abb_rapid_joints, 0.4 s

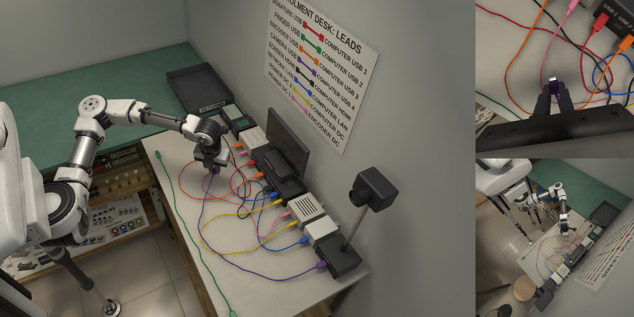R joints -66 102 85 112 -93 -91 -93, 712 102 65, 11 13 -99, 73 -68 -1, 16. Torso joints 540. Base. Camera 444 -601 976, 30 59 -75, 89 -45 1
MoveAbsJ [-66.5,102.1,85.2,112.0,-93.2,-90.9,-93.0], vmax, fine, tool0;
g_MoveTo 15.8;
Set_torso [539.6];
Set_base [0.0,0.0,0.0];

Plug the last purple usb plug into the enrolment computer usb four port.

MoveAbsJ [-57.2,101.1,86.0,103.6,-91.7,-89.2,-75.8], vmax, fine, tool0;
g_MoveTo 0.0;
